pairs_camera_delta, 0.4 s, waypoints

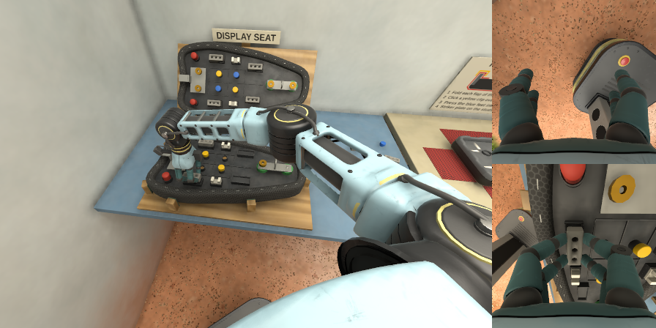R -187 39 685, 0 64 77, 12 -77 63, 16, tips 19 -14 130, 19 17 131, -19 16 130, -19 -16 130. L -285 790 600, 0 64 77, 54 -64 54, 112, tips 19 66 131, 19 -66 131, -19 -66 131, -19 66 131. Base. Head -29 50. Camera 1452, 0 -64 -77

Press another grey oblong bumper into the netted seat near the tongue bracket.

R: position x=-1 y=+2 z=+3 grip=-15 thumb thumb_x=+0 thumb_y=+33 thumb_z=-20 index index_x=+0 index_y=-50 index_z=-46 middle middle_x=+0 middle_y=-48 middle_z=-44 ring ring_x=+0 ring_y=+46 ring_z=-39 | L: position x=+0 y=+0 z=+0 rotation rx=+0.0 ry=-0.1 rz=+0.1 | base forward=+0 left=+0 turn_left=+0.0
